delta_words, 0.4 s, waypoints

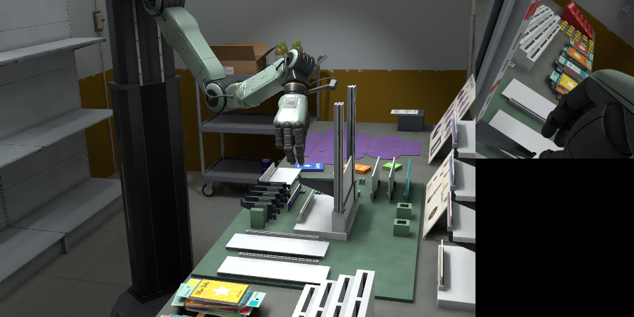R 138 474 1506, 2 100 -5, -34 -4 -94, 15, tips 19 39 148, 31 73 150, 8 73 150, -13 49 79. Base. Camera 705, -1 30 95, 100 5 0

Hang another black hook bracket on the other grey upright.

R left 111 down 82 away 83 tipnear 1 ccw 2 tipright 11 open 1t500500500i500500500m500500500r500500500 B500500500
